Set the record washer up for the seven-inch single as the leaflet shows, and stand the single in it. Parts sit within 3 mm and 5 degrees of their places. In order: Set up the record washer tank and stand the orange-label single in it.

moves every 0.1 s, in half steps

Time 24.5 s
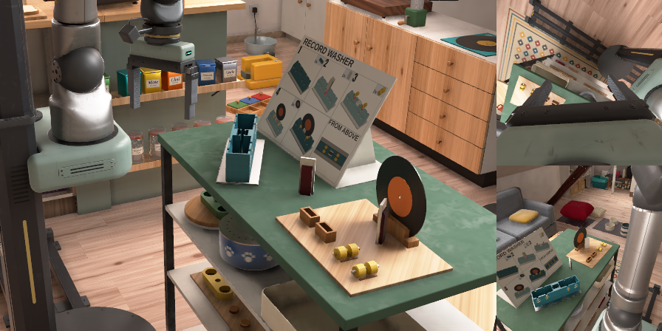C525 R463619566498600491412503547110e414532641

hold
B500496500
B500486500
B500473500
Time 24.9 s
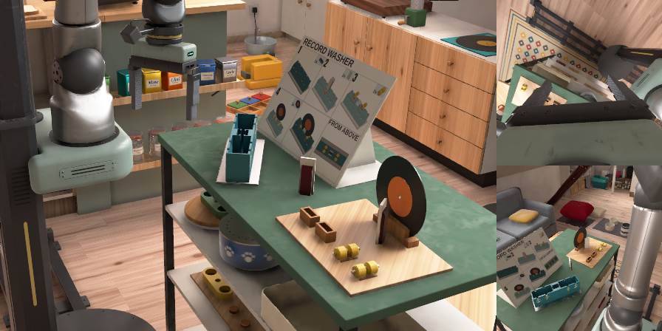C525 R465619563498600490412503547110e415532639

B500461500
B500450500
B500443500
B500439500
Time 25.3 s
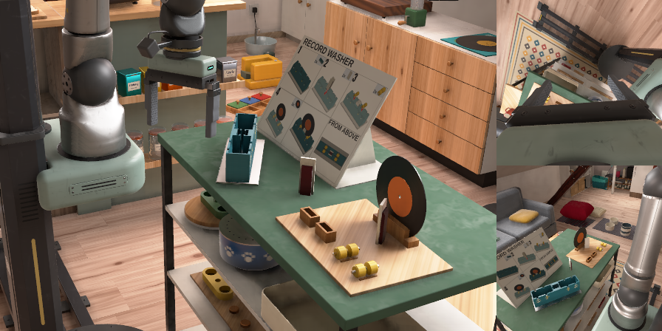C525 R476619543498600491412503547110e425532621

B500439500
B500441500
B500446500
B500454500
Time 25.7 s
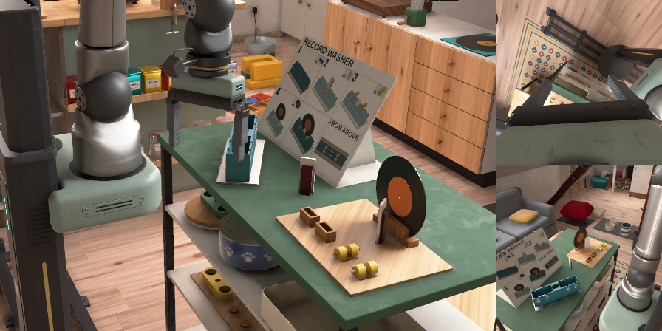C525 R487619520498600491412502547110e437532598

B500465500
B500478500
B500491500
hold
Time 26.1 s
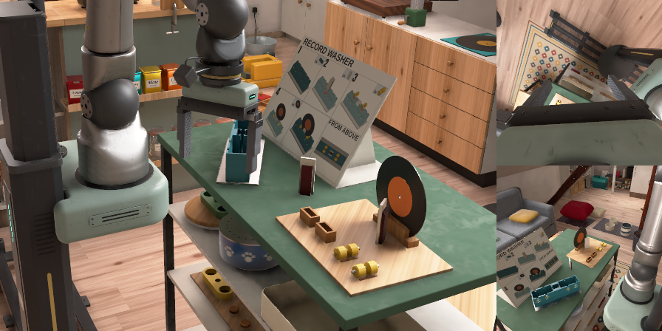C525 R491619513498600491412502547110e442532588

hold
hold
hold
hold
R516504514502500500460
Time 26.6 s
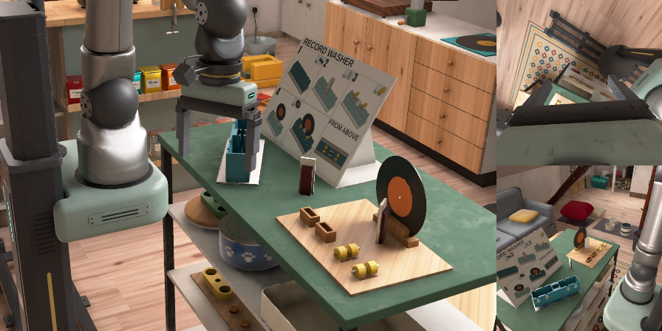C525 R491619514498600491412503547110e442532589

R535508531506500497460
R560512552510498495460
R577516568513498493462
R586520578515498492500
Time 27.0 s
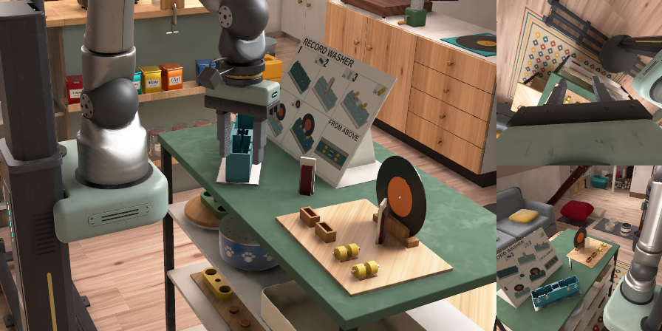C525 R503621524501600497412502547036e444532588

R591520581515498492500
R593520581515498492500
R593520581515498492500
R591520581517498492500
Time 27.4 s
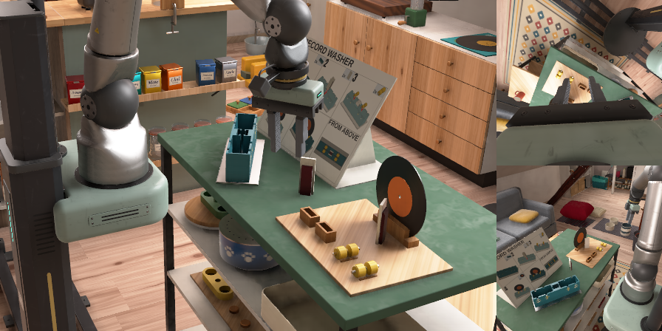C525 R523626542506599509411502546036e451533586

R591520581517498492500
R593520581515498492500
R591524581515500492500
R589530579515500492500
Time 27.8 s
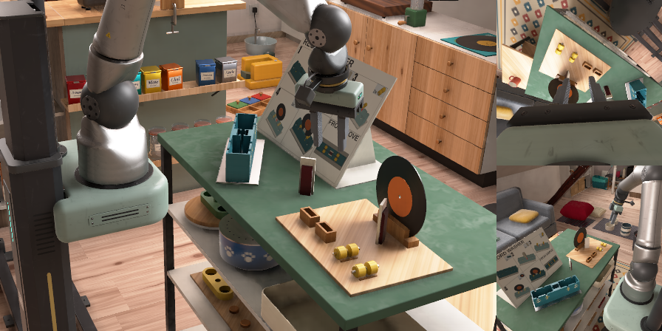C525 R543631560511597521411501545036e462537583

R588536577515498492500e556526476
R586546576515498492500
R580556570513500493500
R571570561511500493500
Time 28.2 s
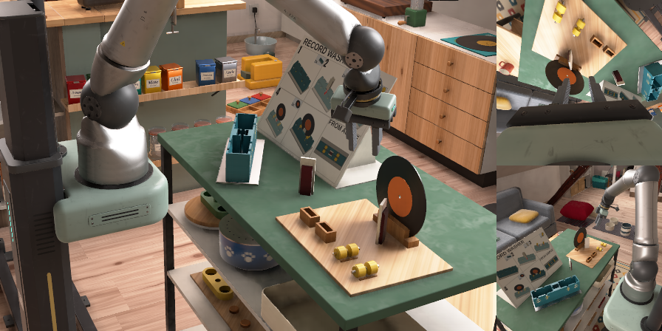C525 R562641577515594531410500544036e475543578

R557582548510500495500
R538582532508500495500
R522572518
R509552505502500498500
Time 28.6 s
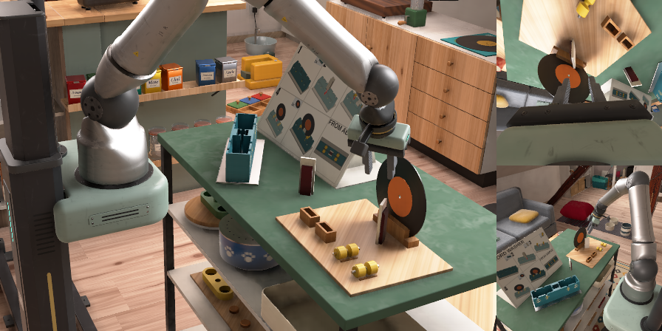C525 R571658585518591537410500544036e487552574

R502534502
R500516498
hold
hold
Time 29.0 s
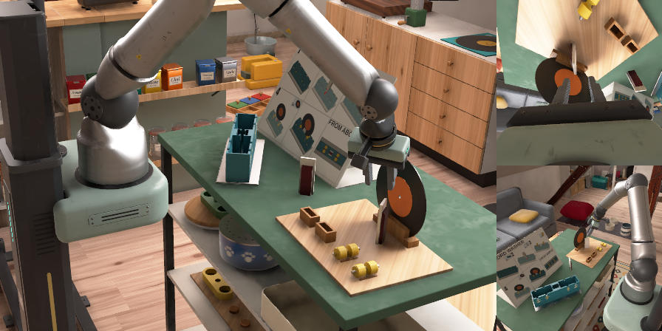C525 R571662585518591537410500544036e489554573

hold
R508518503500498500500
R517536506
R517546506500498500500
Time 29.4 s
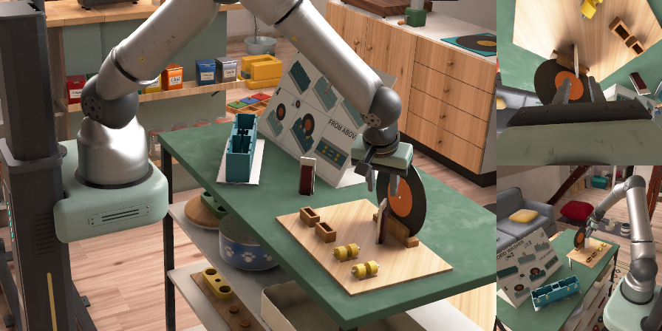C525 R574667586518591537410500543036e492557572

R510544503498498500500
R504538500
R500530500
R500516500
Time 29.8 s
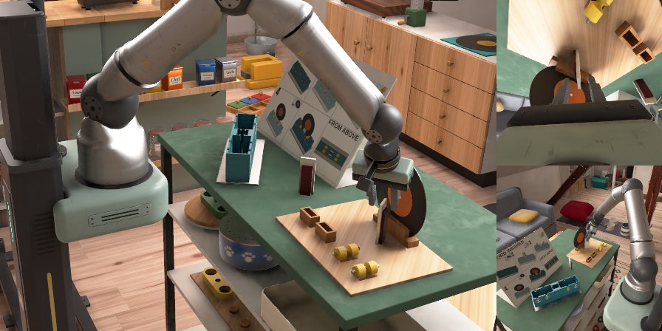C525 R574675586517591537409500542036e496561571

hold
R500500500
R498500500500500500464
hold
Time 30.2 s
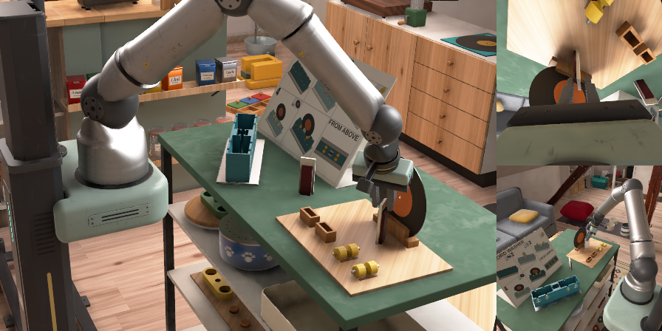C525 R574675586517591537409500542007e497562571

R500500500
hold
hold
hold
R498480502
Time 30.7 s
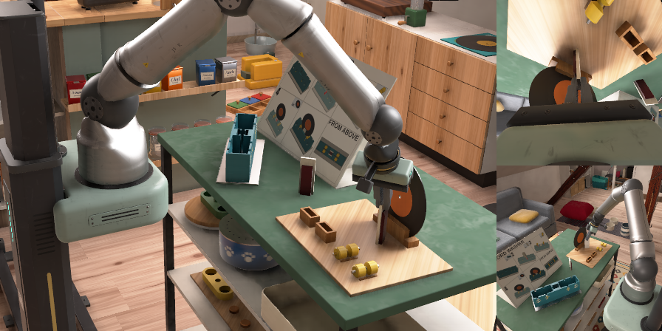C525 R575675586517591537409500542005e497562571

R495460507
R480450524502496500500
R466450544504494500500
R456454557504494498500
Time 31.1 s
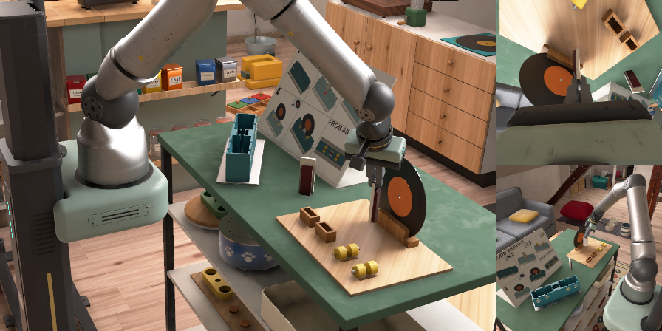C525 R569664593517591539408500540005e490555574

R448460566502492498500
R442464576504492500500
R434466583504492500500
R431468588504490500500
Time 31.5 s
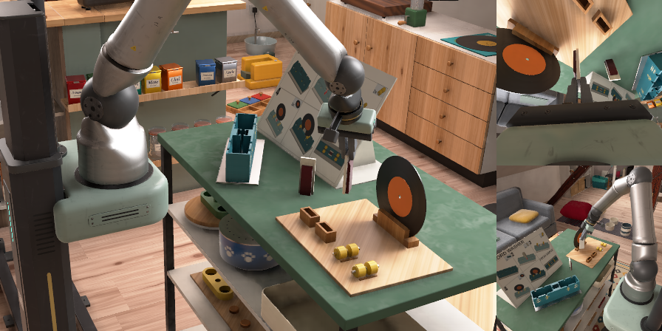C525 R556656610516590541406501534005e480545581

R431468590506490499500
R431470590506490499500
R429472590504490500500
R429474592504490500500
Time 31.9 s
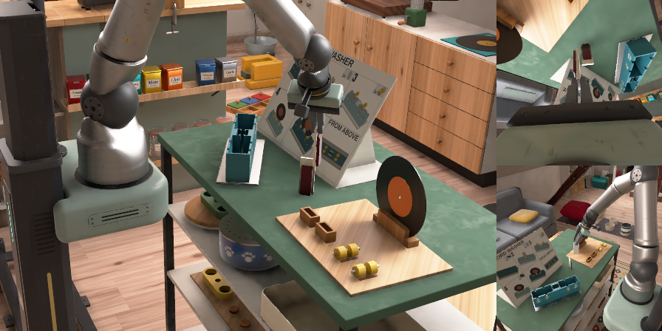C525 R540650630513588545404501527005e468538589

R429476592506490499500
R429476590506488499500
R429476590506488499500
R429478590506490499500
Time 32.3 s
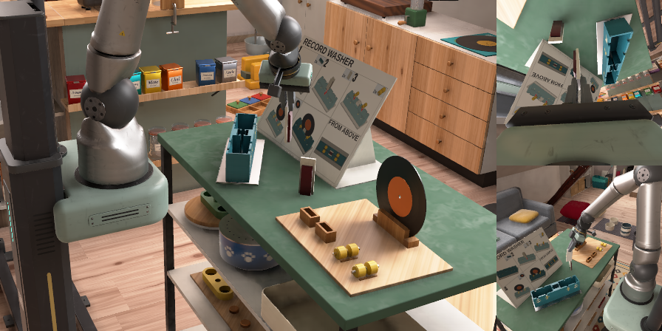C525 R524645650510586550402500519005e456534597

R429482592506490499500
R427486592504490500500
R427492592504490500500
R431502588506490501500
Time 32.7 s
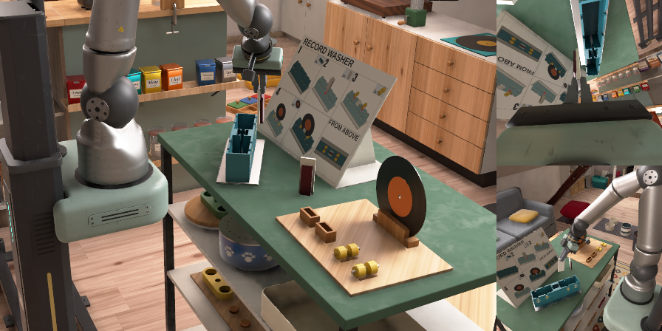C525 R508642670507584553401501512005e448532603

R436512581506490501500
R448526564504494500500
R463536546502496500500
R480536524
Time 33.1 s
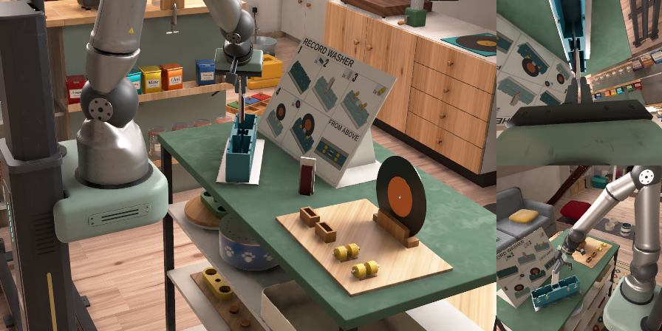C525 R498648683504583555400500508005e453533605

R493526509
R498512502
R502504500
hold
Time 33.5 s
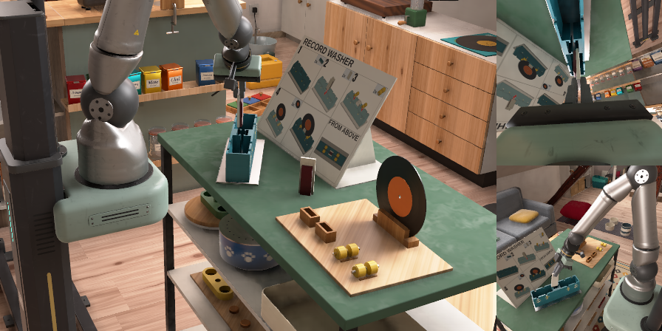C525 R498651683504583555400500508005e458534604

hold
R502508498
R502516498502498500500
R502516500
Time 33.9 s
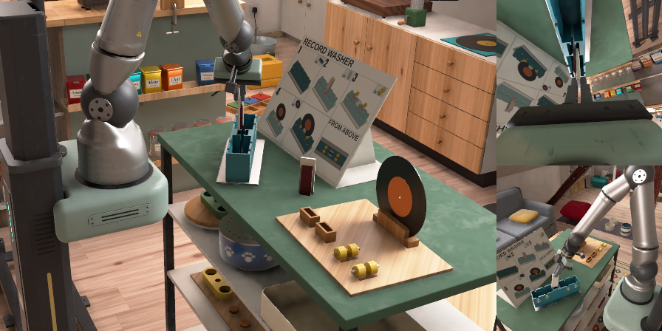C525 R498653683504583556400500507005e461535603

R500512500
R500512500
R500510500
R498506498
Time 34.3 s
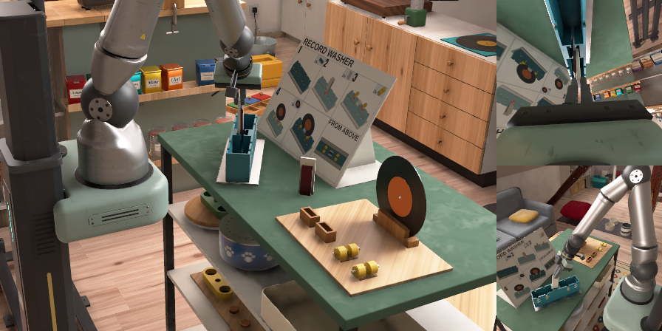C525 R498656683504583556400500507005e465536602

R493502495
R495500492498502500500
R497500492496500500500
R498504502488500501500
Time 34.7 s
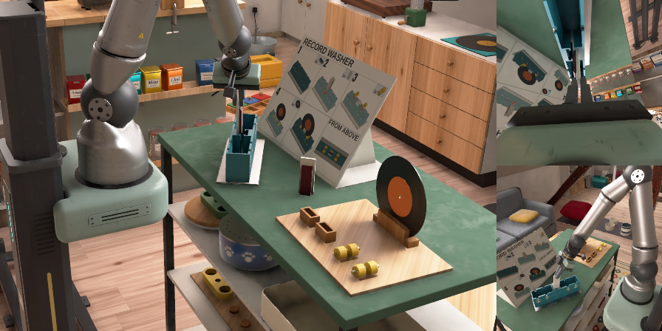C525 R497656682504584554400500507005e464536603

R501506512480500502500
R500506516478500502500
R501510512482500502500
R503518508490500501500
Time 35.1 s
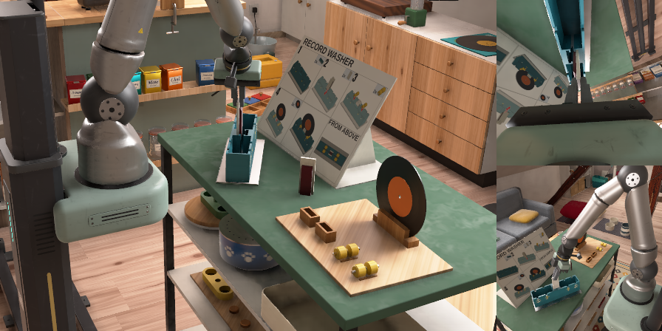C525 R497658685503591542400500507005e460535613

R502528504
R502538502500500498500
R502546502
R502548502
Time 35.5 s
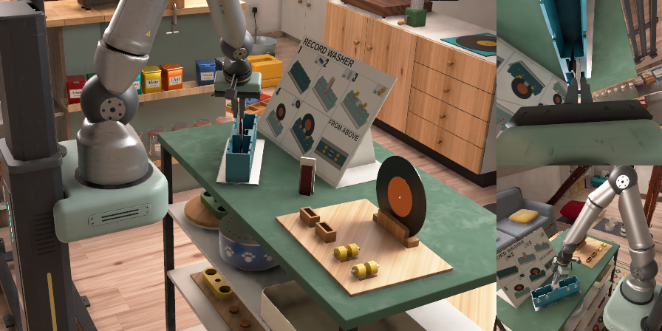C525 R498667685503591541400500507005e468539616

R502546502
R502534502
R502522502
R502510500
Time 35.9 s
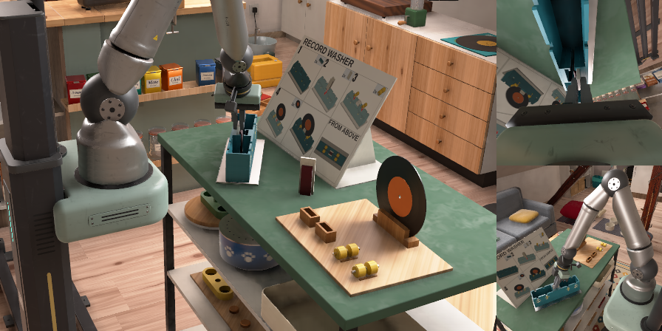C525 R498674685503591541400501507005e476543618

hold
hold
R502502502500500498510
R502502502500500498509
